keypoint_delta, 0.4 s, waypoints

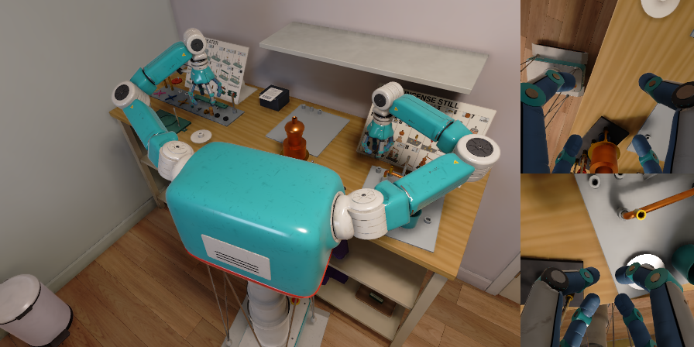R 344 743 841, 1 100 -1, -4 -1 -100, 25, tips 0 -19 123, 20 0 123, 0 20 123, -19 0 123. L -250 621 1063, 0 100 0, -51 0 86, 80, tips 0 47 123, 47 0 123, 0 -46 123, -47 0 123. Base. Camera 1798, -5 70 71, 100 8 0

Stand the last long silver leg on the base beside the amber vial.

R635537522499500499499501508t500500500i501500500m500501501r500500500 L500500500498500504502500496t500500500i500500500m500500500r500500500 B500500500
